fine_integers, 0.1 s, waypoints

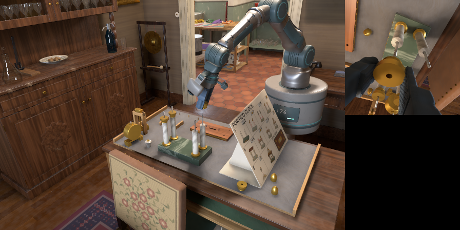R 685 -261 286, 6 -29 -96, 100 6 5, 36. Base. Camera 1617 285 796, -71 -54 -45, -58 81 -6
68460,-26073,28636,19825,20940,-2477,3594,0,0,0

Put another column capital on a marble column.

68598,-26542,28374,19777,20943,-2476,2676,0,50,1
